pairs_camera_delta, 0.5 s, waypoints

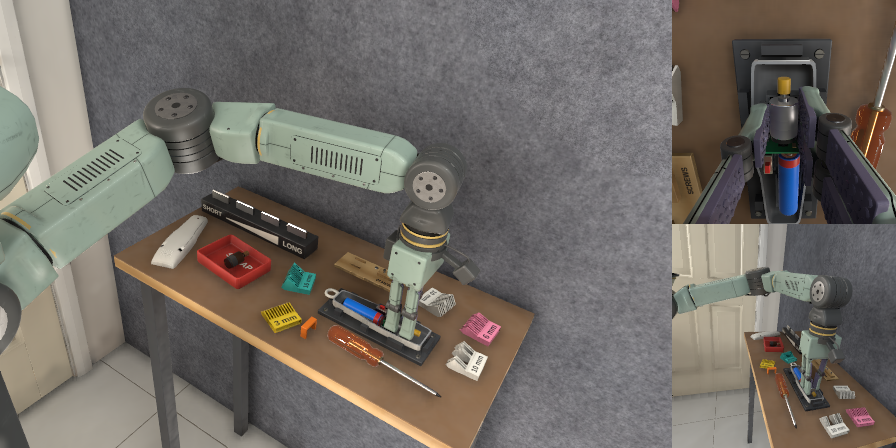R 105 143 833, -9 83 54, -54 42 -73, 20. Camera 1406, 9 -83 -55

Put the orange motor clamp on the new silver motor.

position x=+0 y=+0 z=+0 rotation rx=-0.2 ry=+0.0 rz=-0.3 grip=+14
